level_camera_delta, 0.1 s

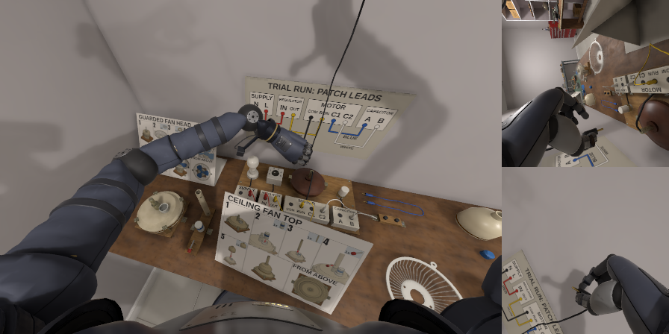R 140 -19 393, 26 86 45, -24 -39 89, 0, tips 16 37 125, 18 59 126, 7 45 62, -10 43 56, -22 42 51. L 169 405 390, 65 63 43, -52 -5 85, 14, tips 15 -26 124, 15 -68 126, 7 -43 74, -10 -40 66, -22 -39 60. Base. Head 0 50. Camera 714, 0 77 64, 100 0 0

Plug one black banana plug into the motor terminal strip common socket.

R500500500t503518494i501480492m500500500r500500500l500500500 L506499503499500500501t500501500i500500499m500500500r500500500l500500500 B500500500 E500500
